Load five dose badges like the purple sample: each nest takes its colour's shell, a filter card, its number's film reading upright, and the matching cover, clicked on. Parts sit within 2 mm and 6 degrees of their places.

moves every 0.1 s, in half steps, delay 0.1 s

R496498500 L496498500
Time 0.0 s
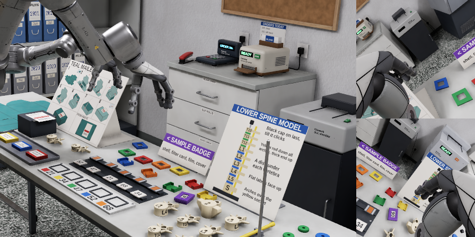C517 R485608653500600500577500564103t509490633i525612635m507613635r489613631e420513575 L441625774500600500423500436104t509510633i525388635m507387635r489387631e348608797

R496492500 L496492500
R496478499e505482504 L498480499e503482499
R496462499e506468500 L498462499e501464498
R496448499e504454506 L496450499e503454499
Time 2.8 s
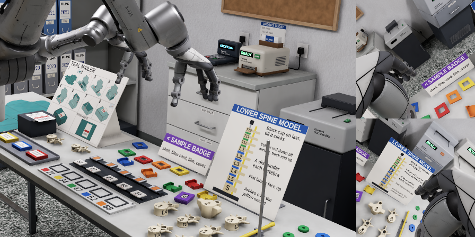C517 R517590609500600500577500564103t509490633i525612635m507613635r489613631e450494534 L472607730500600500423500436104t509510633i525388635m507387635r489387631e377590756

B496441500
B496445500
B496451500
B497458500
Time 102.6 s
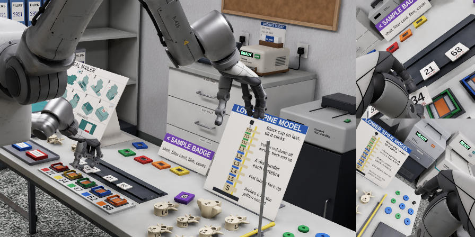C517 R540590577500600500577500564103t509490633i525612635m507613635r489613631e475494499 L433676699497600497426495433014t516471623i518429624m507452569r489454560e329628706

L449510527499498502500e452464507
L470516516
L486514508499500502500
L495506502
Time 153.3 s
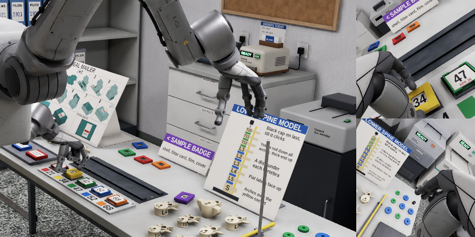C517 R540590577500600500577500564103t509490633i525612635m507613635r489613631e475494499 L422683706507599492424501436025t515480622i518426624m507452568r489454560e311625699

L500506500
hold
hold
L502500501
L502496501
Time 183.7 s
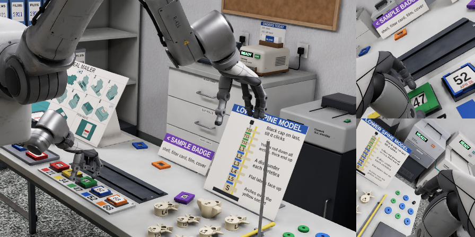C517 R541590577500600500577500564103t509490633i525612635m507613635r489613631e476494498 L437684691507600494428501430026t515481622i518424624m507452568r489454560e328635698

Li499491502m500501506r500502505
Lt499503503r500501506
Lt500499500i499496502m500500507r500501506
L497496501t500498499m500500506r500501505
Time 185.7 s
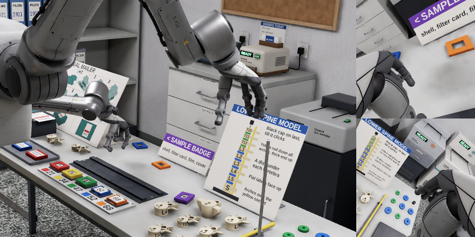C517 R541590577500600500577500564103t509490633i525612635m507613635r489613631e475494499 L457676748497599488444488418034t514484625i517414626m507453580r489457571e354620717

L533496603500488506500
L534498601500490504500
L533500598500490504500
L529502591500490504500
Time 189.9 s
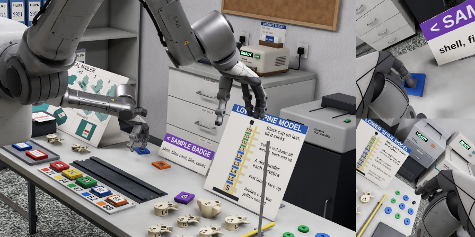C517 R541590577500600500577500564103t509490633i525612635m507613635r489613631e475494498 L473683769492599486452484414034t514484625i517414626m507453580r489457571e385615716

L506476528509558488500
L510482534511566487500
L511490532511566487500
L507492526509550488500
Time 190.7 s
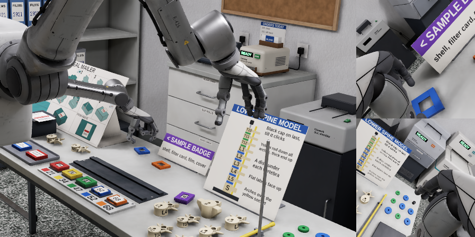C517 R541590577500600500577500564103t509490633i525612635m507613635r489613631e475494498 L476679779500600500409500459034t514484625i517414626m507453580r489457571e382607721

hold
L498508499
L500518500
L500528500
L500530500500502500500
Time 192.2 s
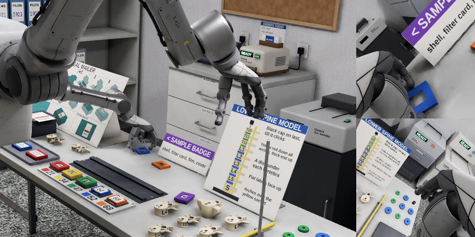C517 R541590577500600500577500564103t509490633i525612635m507613635r489613631e475494498 L477688779500600500408500460031t514482623i517417624m507453580r489457571e388610718

Lt500498500i500505500
Li500505500
Lt501497500i501505500
Lt500501500i500501500
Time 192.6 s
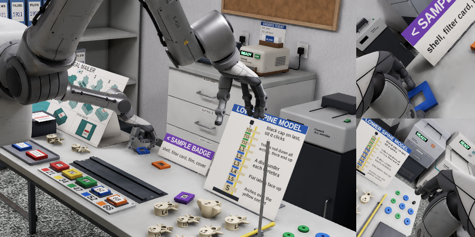C517 R541590577500600500577500564103t509490633i525612635m507613635r489613631e475494498 L477688779500600500408500460026t515480622i517423624m507453580r489457571e388610718

Lt500497499i501504498m500500499r500500499
Lm500500497r500500497
Lt500495499i500505499m500500496
L496496499i500504500r500500497
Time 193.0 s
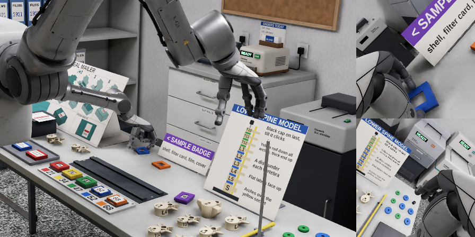C517 R541590577500600500577500564103t509490633i525612635m507613635r489613631e475494498 L477688779500600500408500460024t515479622i518425623m507453578r489457569e388610718

L496490499t500494499m500500497r500499498
L496480499t501493499i501506498r500499498
L498470495t500492499i501508498m500500497r500499498
L496456483500498500500e469486518
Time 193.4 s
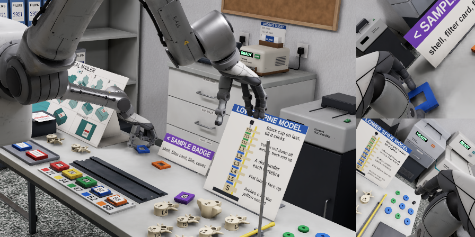C517 R541590577500600500577500564103t509490633i525612635m507613635r489613631e475494498 L477685779500600500408500460024t515479622i517425624m507453575r489456566e387609719

L489448468497496501500t501491498i502510497m500500497r500499498
L481456439497494501500t501490498i502511496r500499498
L478470412497494501500t501489498m500499498r500499497
L474486396497492503500t501488498i502512496m500499498
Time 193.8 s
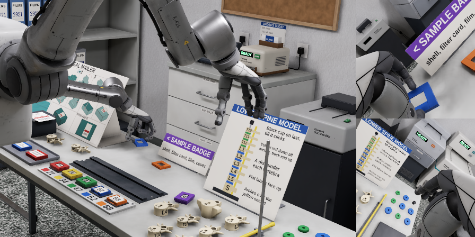C517 R540590577500600500577500564103t509490633i525612635m507613635r489613631e475494498 L474676770499600499410499457024t515479622i518425624m507453571r489454564e375608723

L473494393495492502500t501487497i502513495m500499498r500500498
L474500391495492502500t501487497m500500498
L474502391495490502500
L474502391497490503500
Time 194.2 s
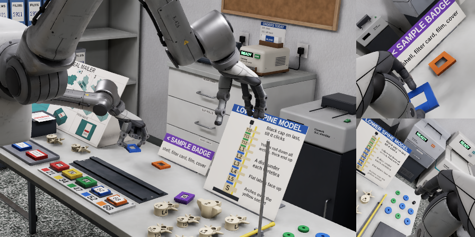C517 R540590577500600500577500564103t509490633i525612635m507613635r489613631e475494498 L469675747498600497413497451024t515479622i518425624m507452569r489454561e362614721

L475500392496490505500t501487497r500499499
L475500392494490504500e485530479
L474500391494490504500e490530477
L474502391496490505500e494534472
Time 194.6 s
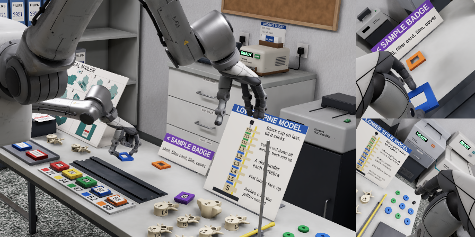C517 R541590577500600500577500564103t509490633i525612635m507613635r489613631e475494499 L463675724496600495417494444024t515479622i518425624m507452568r489453560e355621716

L474502389496490505500e499538470
L474500391496490505500e502540467
L474502391496492505500e506540464
L475502392497492503500e509540461
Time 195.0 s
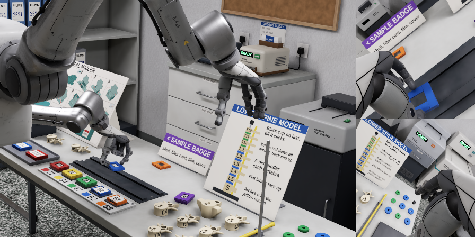C517 R541590577500600500577500564103t509490633i525612635m507613635r489613631e475494499 L458675704495600493421491439024t515479622i518425624m507452568r489453560e353629710

L475502394497494503500
L477504405497494503500
L481508422497496503500
L488514448
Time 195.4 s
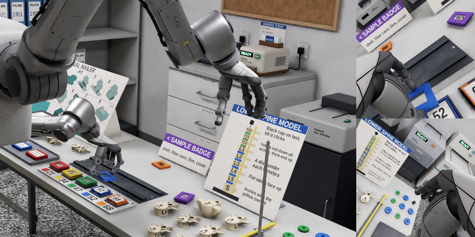C517 R541590577500600500577500564103t509490633i525612635m507613635r489613631e475494499 L453675682494599490425489435024t515479622i518425624m507452568r489453560e355638701

L492516471
L496510488
hold
hold
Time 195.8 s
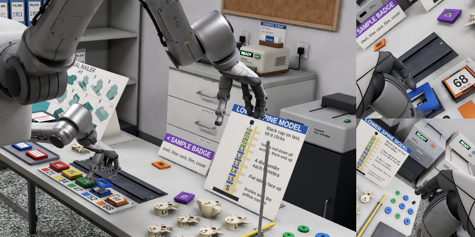C517 R541590577500600500577500564103t509490633i525612635m507613635r489613631e475494499 L451678675493599490426488434024t515479622i518425624m507452568r489453560e355641696

hold
hold
hold
L497500503
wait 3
L497506501502496501500
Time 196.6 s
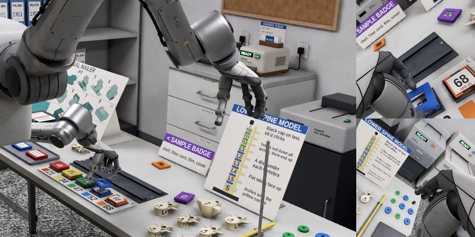C517 R541590577500600500577500564103t509490633i525612635m507613635r489613631e475494499 L451678675493599489425488434024t515479622i518425624m507452568r489453560e355641696

L496512500503494499500
L496514499503496499500
L496514499
L493510502497498497500
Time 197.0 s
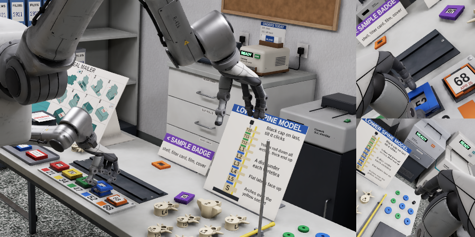C517 R541590577500600500577500564103t509490633i525612635m507613635r489613631e475494499 L451681675493599491427489432024t515479622i518425624m507452568r489453560e354642695

L490504503494498493500
L490500503494500493500
L492502499494500493500
L493502495502500490500e481498499
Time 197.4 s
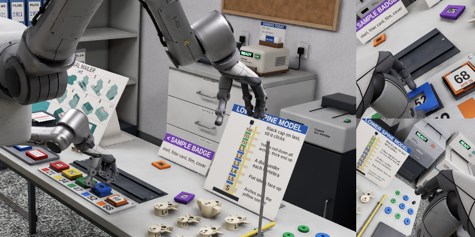C517 R541590577500600500577500564103t509490633i525612635m507613635r489613631e475494499 L450682675496599488427489432024t515479622i518425624m507452568r489453560e351643695

L495504496509500488500
L497508497511500487500
L497508497509500488500
L498504499505500491500
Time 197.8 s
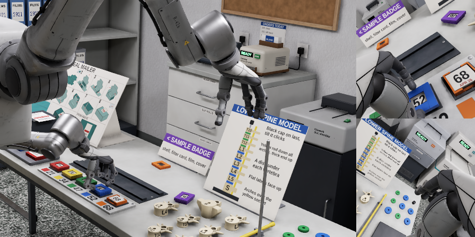C517 R541590577500600500577500564103t509490633i525612635m507613635r489613631e476494498 L450683675505600493427499432024t515479622i518425624m507452568r489453560e347643693

hold
hold
L497506501t503486497i501514495m500499499
L499512502t504485497i502515494
L499518502t504485497
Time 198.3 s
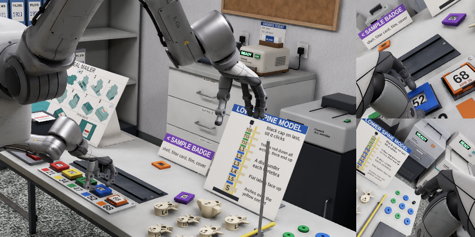C517 R541590577500600500577500564103t509490633i525612635m507613635r489613631e476494499 L450683675508599494427502432024t515479622i518425624m507452568r489453560e345643692

L497524501t504484497
L497526501t501484497
L497528501t501484498i502514496
L496526500t501484498
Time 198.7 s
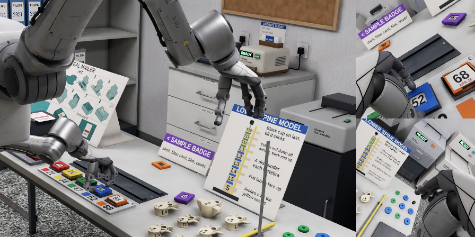C517 R540590576500600500577500564103t509490633i525612635m507613635r489613631e476494499 L451684675508599494427502432026t515480621i518426622m507451568r489453560e345644692

L496524500t501483499
L496516500t501483499
L496506500t501483499
L496498500t501483498i502514496
L496490500t501484498
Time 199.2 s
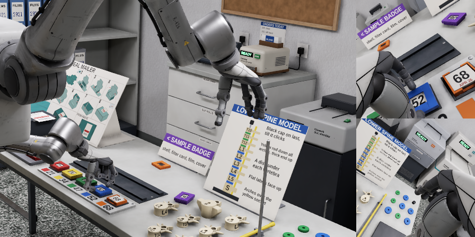C517 R541590576500600500577500564103t509490633i525612635m507613635r489613631e476494499 L451684675508599494427502432025t515480622i518426623m507451568r489453560e345644692

L496486500t501484497i502515495
L498482499t501485496
L498486499t501485496
Lt501485496
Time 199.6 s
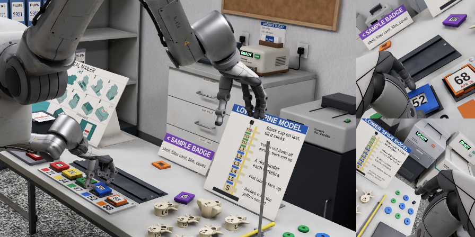C517 R541590577500600500577500564103t509490633i525612635m507613635r489613631e475494499 L450682675508600494427502432025t515479623i517425624m507451568r489453560e345644692

Lt501485496
Lt501485496
Lt501485497
Lt501485497
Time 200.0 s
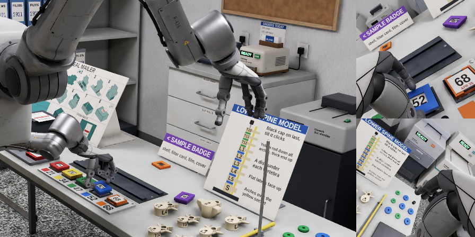C517 R541590577500600500577500564103t509490633i525612635m507613635r489613631e476494499 L450681675508600494427502432025t515479622i517425624m507451568r489453560e346644692

Lt501485497
L498504499t501485496e504498506
L501508498t501484496
L500508500t501484496
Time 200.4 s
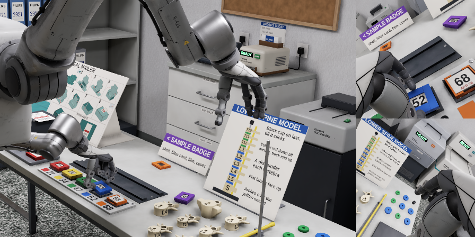C517 R541590577500600500577500564103t509490633i525612635m507613635r489613631e475494499 L450681675508600494427502432025t515479623i517426624m507451568r489453560e346643693

L498506499t501485496
L497506501t501484496
L497504501t501484496
L497502503t501485496
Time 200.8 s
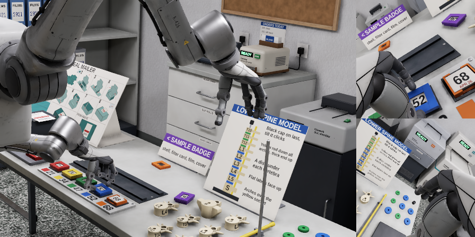C517 R541590577500600500577500564103t509490633i525612635m507613635r489613631e475494499 L451683675508600494427502432025t515479623i517426624m507451568r489453560e346644692

L497502501t501485496
Lt501484496
Lt501484496
Lt500488498i502511496
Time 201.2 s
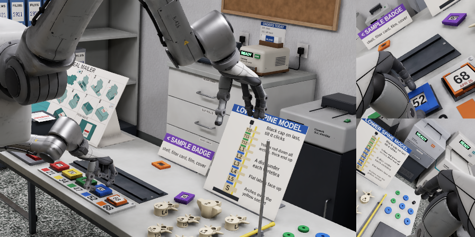C517 R541590577500600500577500564103t509490633i525612635m507613635r489613631e475494499 L451683675508600494427502432025t515479622i517426624m507451568r489453560e345644692

Lt500496500i501504499
Lt500501500i500499500
hold
Lt500502500i500498500
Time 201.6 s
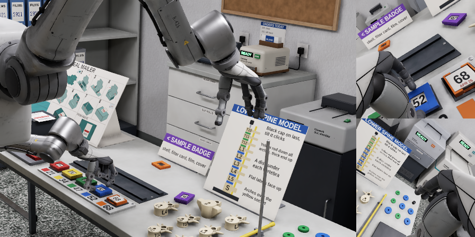C517 R541590577500600500577500564103t509490633i525612635m507613635r489613631e475494499 L451684675508600494427502432026t515480622i517425624m507451568r489453560e345644692

hold
Lt499504502i499497500
Lt499507505i499492501m500501504r500501503
Lt499504503i499491502m500502507r500501506
Lt500502502m500502508r500501506
L497498501t500499500m500501507r500501506
